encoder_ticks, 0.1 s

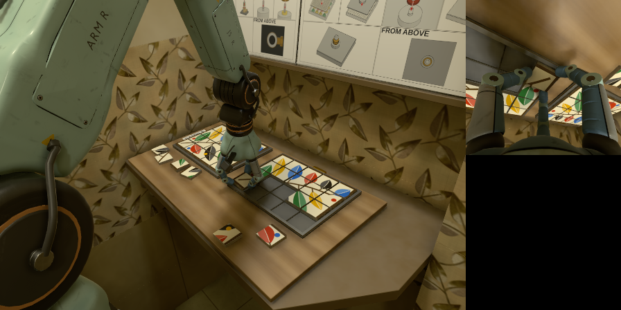R joints -6 33 112 11 20 -76, 466 74 839, 11 10 -99, 31 94 13, 46, tips 0 -29 146, 27 15 146, -29 16 147. Torso joints 276. Base. Camera -68 -288 1294, 70 50 -51, 54 -84 -9
1978,2426,3321,2178,2281,1184,46,0,-29,146,27,15,146,-29,16,147,276,0,0,2048

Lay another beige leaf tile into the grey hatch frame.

1978,2426,3321,2178,2281,1184,48,0,-31,146,29,15,146,-31,17,147,276,0,0,2048
